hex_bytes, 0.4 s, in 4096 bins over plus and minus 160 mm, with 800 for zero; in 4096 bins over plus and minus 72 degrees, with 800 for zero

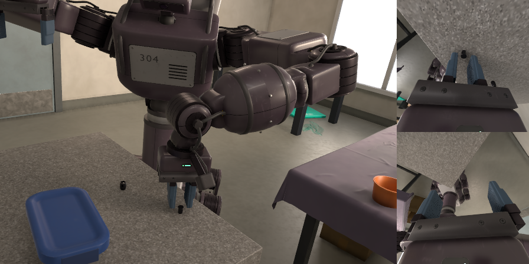R -363 133 785, 0 100 0, -100 0 6, 94. L 6 385 603, 0 100 0, -98 0 -20, 23. Camera 411, 4 37 93, 99 -11 0

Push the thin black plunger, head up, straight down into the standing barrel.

8008008008008008000007F9801816800800800FFF
